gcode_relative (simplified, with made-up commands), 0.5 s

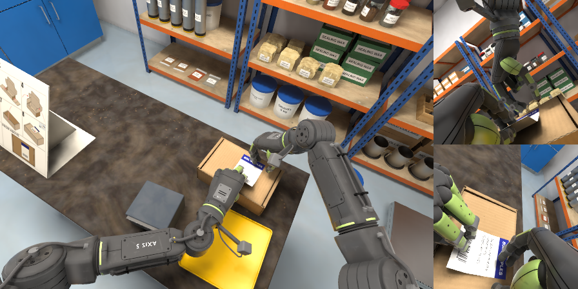R 618 -303 104, -11 -9 -99, 75 65 -14, 31, tips 15 24 125, 24 70 126, 6 70 126, -10 40 66, -21 39 60. L 569 -238 98, 66 -35 -67, -62 26 -74, 0, tips 15 -40 124, 24 -50 125, 6 -52 125, -10 -43 56, -22 -41 51. Base. Camera 242 -134 702, 59 -4 -81, 3 -100 7

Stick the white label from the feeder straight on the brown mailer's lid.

T1 G91 G1 X2.3 Y5.7 Z-5.7
